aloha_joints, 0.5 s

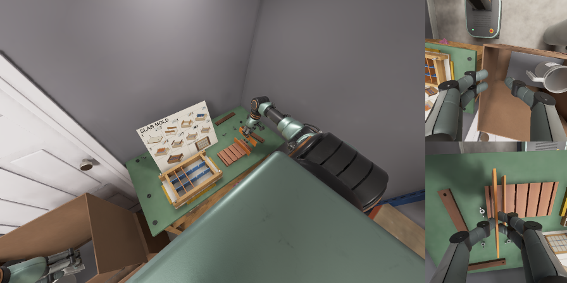R joints 6 51 67 56 -82 -104, 413 -588 988, 1 8 -100, 7 99 8, 0, tips 0 -7 145, 12 8 147, -12 8 147. L joints -9 57 134 65 -101 -51, 336 309 1141, 0 -13 -99, -2 99 -13, 28, tips 0 23 145, 12 -22 146, -12 -22 146. Torso joints 934. Base. Camera 109 -48 1687, 46 -38 -80, -63 -77 0
[-0.151, 0.990, 2.335, 1.140, -1.760, -0.884, 0.22, 0.000, 0.023, 0.145, 0.012, -0.022, 0.146, -0.012, -0.022, 0.146, 0.113, 0.892, 1.164, 0.974, -1.440, -1.823, 0.00, 0.000, -0.007, 0.145, 0.012, 0.008, 0.147, -0.012, 0.008, 0.147, 0.934, 0.000, 0.000, 0.000]

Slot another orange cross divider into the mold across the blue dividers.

[-0.150, 0.990, 2.335, 1.140, -1.760, -0.884, 0.22, 0.000, 0.023, 0.145, 0.012, -0.022, 0.146, -0.012, -0.022, 0.146, 0.023, 0.824, 1.549, 0.907, -1.577, -1.519, 0.00, 0.000, 0.007, 0.138, 0.012, -0.003, 0.141, -0.012, -0.005, 0.141, 0.934, 0.000, 0.000, 0.000]
